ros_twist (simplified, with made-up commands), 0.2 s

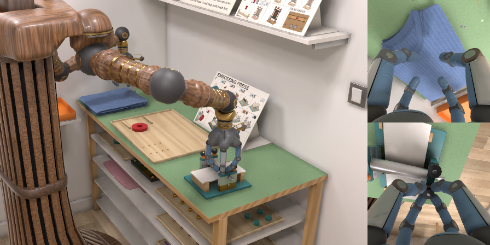R 446 -571 117, 0 0 -100, -68 -73 -1, 21, tips 0 -20 178, 20 0 179, -1 20 177, -20 0 178. L 665 507 137, 0 0 -100, 0 -100 0, 70, tips 0 45 179, 45 0 179, 0 -45 179, -45 0 179. Base. Camera -705 -1751 1030, 57 71 -40, 78 -62 1

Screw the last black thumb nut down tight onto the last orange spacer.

right_twist: {linear: {x: -0.005, y: 0.004, z: 0.005}, angular: {x: 0.01, y: 0.01, z: 0.41}}
right_gripper: {position: 0.021}
right_thumb: {thumb_x: 0.000, thumb_y: -0.030, thumb_z: 0.010}
right_index: {index_x: 0.045, index_y: 0.001, index_z: 0.020}
right_middle: {middle_x: 0.004, middle_y: 0.030, middle_z: 0.010}
right_ring: {ring_x: -0.046, ring_y: -0.001, ring_z: 0.020}
left_twist: {linear: {x: 0.000, y: 0.000, z: 0.000}, angular: {x: 0.00, y: 0.00, z: 0.00}}
left_gripper: {position: 0.070}
left_thumb: {thumb_x: 0.000, thumb_y: 0.000, thumb_z: 0.000}
left_index: {index_x: 0.000, index_y: 0.000, index_z: 0.000}
left_middle: {middle_x: 0.000, middle_y: 0.000, middle_z: 0.000}
left_ring: {ring_x: 0.000, ring_y: 0.000, ring_z: 0.000}
cmd_vel: {linear: {x: 0.000, y: 0.000}, angular: {z: 0.00}}
